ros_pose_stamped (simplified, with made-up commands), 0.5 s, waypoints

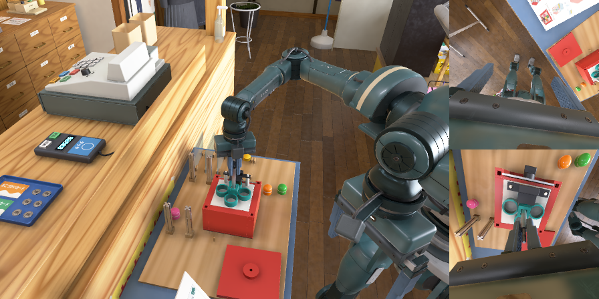R 363 -404 211, 0 2 -100, -97 24 0, 11. L 406 94 448, 0 0 -100, 0 -100 0, 110. Base. Camera 717 275 876, -34 -72 -61, -91 42 1
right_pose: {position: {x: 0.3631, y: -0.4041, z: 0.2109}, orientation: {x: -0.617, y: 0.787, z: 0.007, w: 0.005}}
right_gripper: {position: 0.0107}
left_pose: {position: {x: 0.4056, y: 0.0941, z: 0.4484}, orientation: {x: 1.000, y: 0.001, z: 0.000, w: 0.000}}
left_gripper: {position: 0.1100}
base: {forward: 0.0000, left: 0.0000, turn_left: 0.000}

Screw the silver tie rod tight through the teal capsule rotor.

right_pose: {position: {x: 0.3640, y: -0.4068, z: 0.2109}, orientation: {x: -0.121, y: 0.993, z: 0.006, w: 0.001}}
right_gripper: {position: 0.0000}
left_pose: {position: {x: 0.4061, y: 0.0940, z: 0.4491}, orientation: {x: 1.000, y: 0.001, z: 0.000, w: 0.000}}
base: {forward: -0.0001, left: 0.0002, turn_left: 0.000}
